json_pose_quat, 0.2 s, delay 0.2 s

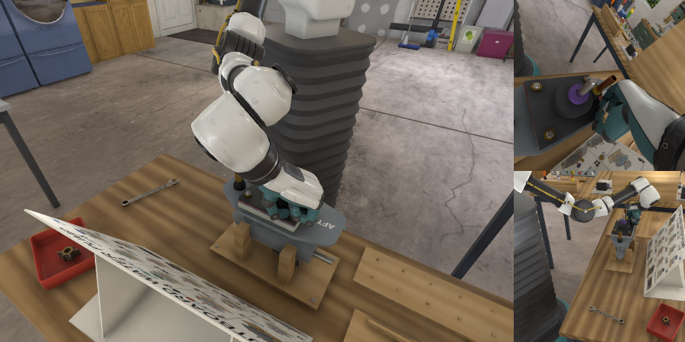R 502 -411 189, -1 0 -100, 33 94 0, 0, tips 17 36 105, 18 59 107, 6 43 71, -9 40 64, -21 39 57. Base. Camera 781 -631 562, -70 38 -61, 47 88 1
{"arm": {"position": [0.502, -0.411, 0.189], "rotation": [0.003, -0.168, -0.986, 0.000], "gripper": 0.000, "thumb": [0.017, 0.036, 0.105], "index": [0.018, 0.059, 0.107], "middle": [0.006, 0.043, 0.071], "ring": [-0.009, 0.040, 0.064], "little": [-0.021, 0.039, 0.057]}, "base": [0.000, 0.000, 0.000]}

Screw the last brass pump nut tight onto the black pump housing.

{"arm": {"position": [0.501, -0.413, 0.191], "rotation": [0.000, -0.453, -0.892, -0.003], "thumb": [0.018, 0.038, 0.104], "index": [0.019, 0.056, 0.105], "middle": [0.006, 0.043, 0.070], "ring": [-0.009, 0.040, 0.062], "little": [-0.020, 0.039, 0.056]}}
